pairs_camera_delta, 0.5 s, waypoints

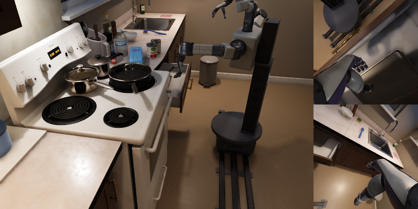R 586 -824 2350, 2 85 53, -87 -25 43, 96, tips 15 -12 123, 21 106 124, 4 106 125, -13 107 122, -28 104 102. L 138 -266 2169, -73 47 49, -65 -70 -29, 51, tips 15 -14 124, 21 -79 125, 4 -80 125, -12 -80 121, -27 -82 109. Base. Camera 1667, -2 -85 -53

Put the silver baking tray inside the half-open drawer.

R: position x=+0 y=+0 z=+0 | L: position x=+16 y=-89 z=-61 rotation rx=+0.9 ry=-3.9 rz=+5.7 grip=-1 thumb thumb_x=+0 thumb_y=+0 thumb_z=+0 index index_x=+0 index_y=+0 index_z=+0 middle middle_x=+1 middle_y=+0 middle_z=+0 ring ring_x=+0 ring_y=+1 ring_z=+0 little little_x=-1 little_y=+1 little_z=+0 | base forward=+0 left=+0 turn_left=+0.0
